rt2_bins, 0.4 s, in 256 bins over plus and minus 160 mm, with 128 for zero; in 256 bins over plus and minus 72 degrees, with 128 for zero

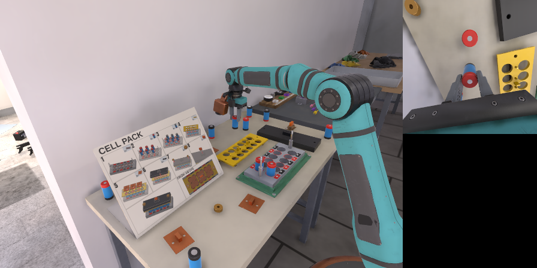R 770 -421 93, -1 0 -100, -98 18 1, 31. Base. Camera 284 624 605, 50 -73 -46, -84 -54 -5

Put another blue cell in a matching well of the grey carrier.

0 67 160 158 128 128 128 206 128 128 128
